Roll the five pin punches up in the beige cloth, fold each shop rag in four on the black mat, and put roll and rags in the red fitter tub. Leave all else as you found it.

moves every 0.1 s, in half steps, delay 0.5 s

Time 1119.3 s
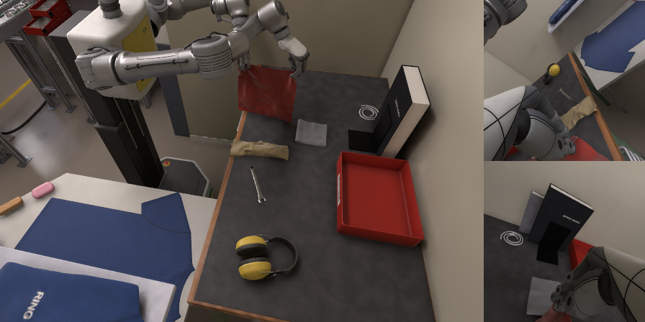C551 R552660488503600505581500441000t518545635i527551635m507554637r489549630e478606425 L499661499514599499502500600000t517460635i518445635m507448636r489449631e490633608

R489510457500502500500t503526489 L487508457t503472489
R487508457t503526489 L489508457t503472489
R488506455t503526489 L488508455t503472489
R489506457t503526489 L489506457t503472489
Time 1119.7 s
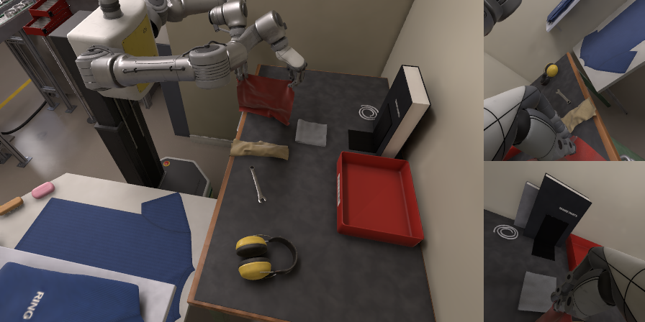C551 R550666479504600506580500440000t518545635i527551635m507554637r489549630e476607417 L497667489514599500502500600000t517460635i518445635m507448636r489449631e493638599

R490508458t503526489 L490506458t503472489
R491512462t503526489e490506474 L490512463t503472489
R491516467t503526489e488502475 L490516469t503472489
R492522473t503526489e494514481 L490522474t503472489
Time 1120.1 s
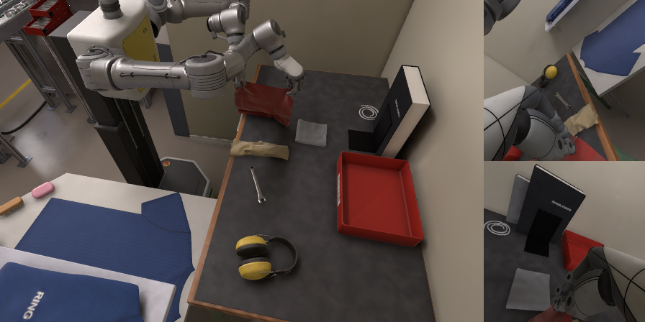C551 R548668471504600506580500439000t517545635i527551635m507554637r489549630e474609408 L495669481514599500502500600000t517460635i518445635m507448636r489449631e497641590

R491528476t503526489e494520483 L491530476t503472489
R492534477t503526489 L494534477t503472489
R493538479t503526489 L494538478t503472489
R494536478t503526489 L493538479t503472489
